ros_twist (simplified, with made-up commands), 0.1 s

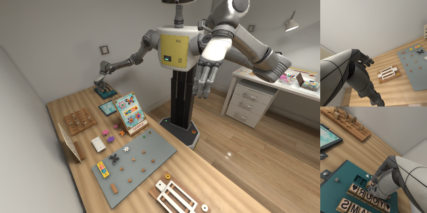R 374 -644 47, -1 0 -100, 95 -30 -1, 5, tips 16 36 134, 17 66 135, 7 48 68, -11 46 60. L 593 356 474, 0 0 -100, -100 0 0, 104, tips 9 10 133, 25 -112 135, 7 -113 135, -11 -113 131. Base. Camera 1015 451 712, -65 -43 -63, -52 85 -4

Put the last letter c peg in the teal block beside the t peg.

right_twist: {linear: {x: 0.008, y: -0.008, z: -0.004}, angular: {x: 0.12, y: 0.37, z: 0.00}}
right_gripper: {position: 0.005}
right_thumb: {thumb_x: 0.000, thumb_y: 0.000, thumb_z: 0.000}
right_index: {index_x: 0.000, index_y: 0.000, index_z: 0.000}
right_middle: {middle_x: 0.000, middle_y: 0.000, middle_z: 0.000}
right_ring: {ring_x: 0.000, ring_y: 0.000, ring_z: 0.000}
left_twist: {linear: {x: 0.000, y: 0.000, z: 0.000}, angular: {x: 0.00, y: 0.00, z: 0.00}}
left_gripper: {position: 0.104}
left_thumb: {thumb_x: 0.000, thumb_y: 0.000, thumb_z: 0.000}
left_index: {index_x: 0.000, index_y: 0.000, index_z: 0.000}
left_middle: {middle_x: 0.000, middle_y: 0.000, middle_z: 0.000}
left_ring: {ring_x: 0.000, ring_y: 0.000, ring_z: 0.000}
cmd_vel: {linear: {x: 0.000, y: 0.000}, angular: {z: 0.00}}
